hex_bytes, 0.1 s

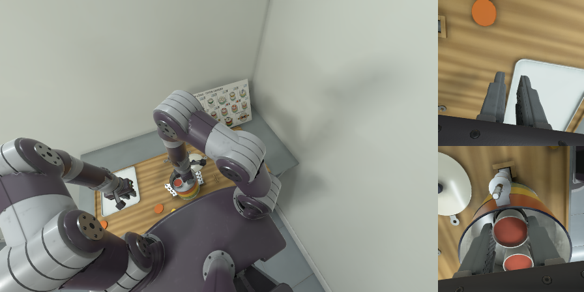R -154 734 270, 0 100 -1, 41 -1 -91, 43. L -417 728 183, 0 100 0, -91 0 -41, 18. Base. Camera 888, 0 85 53, 100 0 0

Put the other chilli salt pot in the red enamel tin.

8017FD82080080080096D800800800800800800CDB800800800
